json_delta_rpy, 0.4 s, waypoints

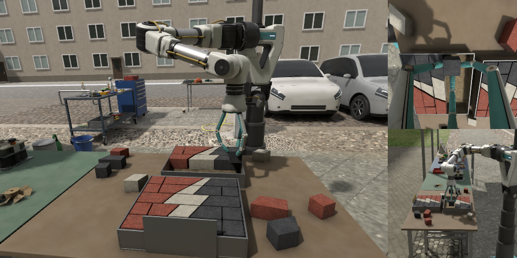R 382 -328 111, 0 0 -100, 59 -81 0, 40, tips 0 -32 198, 25 14 199, -16 9 198. Base. Camera 1026 -657 404, -92 26 -28, 28 96 -2

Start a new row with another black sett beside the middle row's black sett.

{"arm": {"position": {"x": -2.4, "y": 0.2, "z": -6.4}, "rotation": {"roll": 0.0, "pitch": 0.1, "yaw": 0.1}, "grip": 0.15, "thumb": {"thumb_x": 0.0, "thumb_y": 12.9, "thumb_z": -2.8}, "index": {"index_x": -18.0, "index_y": -13.9, "index_z": -6.0}, "middle": {"middle_x": 16.0, "middle_y": -8.1, "middle_z": -6.0}}, "base": {"forward": -0.3, "left": -0.1, "turn_left": 0.0}}
